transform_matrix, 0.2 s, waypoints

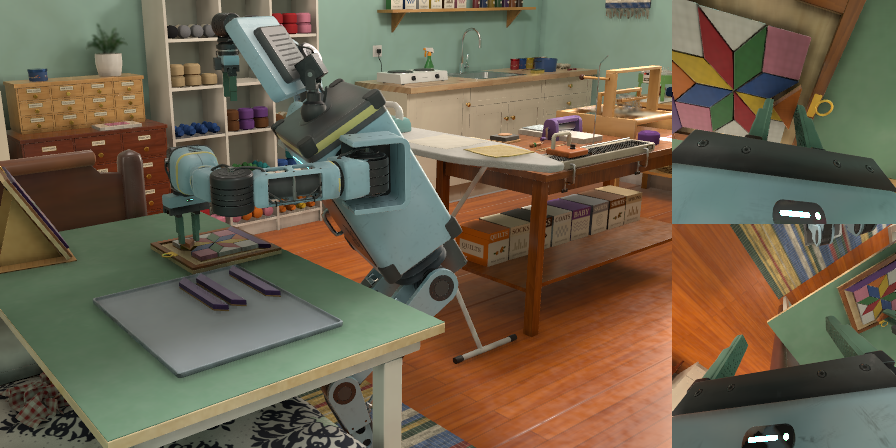R 293 -403 1196, 0 0 -100, 0 100 0, 110. L 483 -3 875, 0 0 -100, 94 34 0, 30. Base. Camera 646 1889 1455, -28 -92 -28, -96 29 -1
right matrix: -1.000 0.000 0.002 0.293 0.000 1.000 0.000 -0.403 -0.002 0.000 -1.000 1.196; gripper: 0.110
left matrix: -0.337 0.941 -0.004 0.483 0.941 0.337 0.001 -0.003 0.002 -0.004 -1.000 0.875; gripper: 0.030
base: 0.000 0.000 0.000

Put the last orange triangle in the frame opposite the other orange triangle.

left matrix: -0.338 0.941 -0.004 0.483 0.941 0.338 0.000 -0.003 0.001 -0.003 -1.000 0.866; gripper: 0.028
